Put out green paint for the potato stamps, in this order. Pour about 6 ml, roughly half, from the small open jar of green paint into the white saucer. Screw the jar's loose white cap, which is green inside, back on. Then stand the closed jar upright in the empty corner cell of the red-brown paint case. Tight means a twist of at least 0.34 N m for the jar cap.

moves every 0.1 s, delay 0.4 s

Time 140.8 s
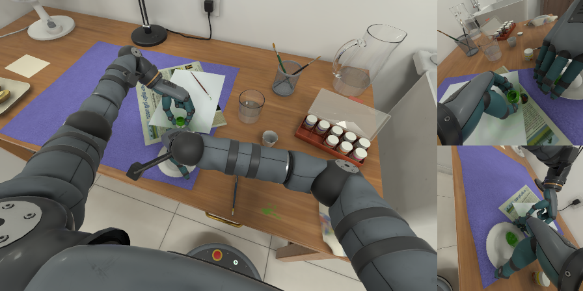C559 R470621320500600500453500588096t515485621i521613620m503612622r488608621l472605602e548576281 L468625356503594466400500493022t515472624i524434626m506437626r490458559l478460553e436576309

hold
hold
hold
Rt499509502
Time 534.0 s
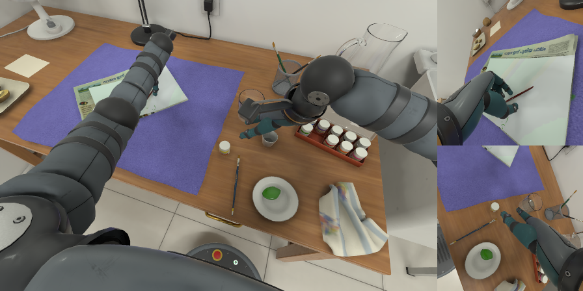C558 R530599306513593467474536590048t569588587i535646593m506655600r477648593l451624582e588555267 L437625382501600499597499476012t515472625i515435625m506456574r490460566l479461559e449574309

hold
hold
hold
hold
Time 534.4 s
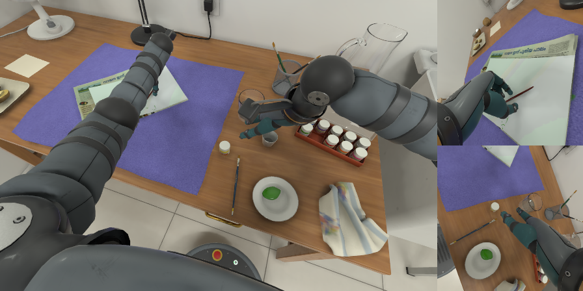C558 R530599306513593467474536590048t569588587i535646593m506655600r477648593l451624582e588555267 L437625382501600499597499476012t515472625i515435625m506456574r490460566l479461559e449574309

hold
hold
hold
L500498496
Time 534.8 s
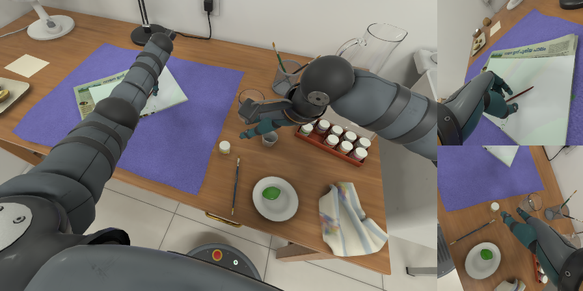C558 R530599306513593467474536590048t569588587i535646593m506655600r477648593l451624582e588555267 L437625382501600499597499476012t515472625i515435625m506456574r490460566l479461559e449574309

hold
hold
L501499498
hold
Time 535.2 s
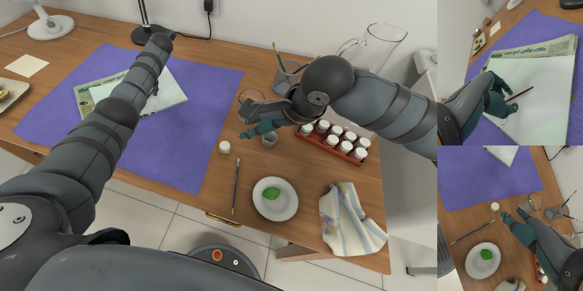C558 R530599306513593467474536590048t569588587i535646593m506655600r477648593l451624582e588555267 L437625382501600499597499476012t515472625i515435625m506456574r490460566l479461559e449574309

hold
L499499499
L498499500500501500500
L498499500500502500500
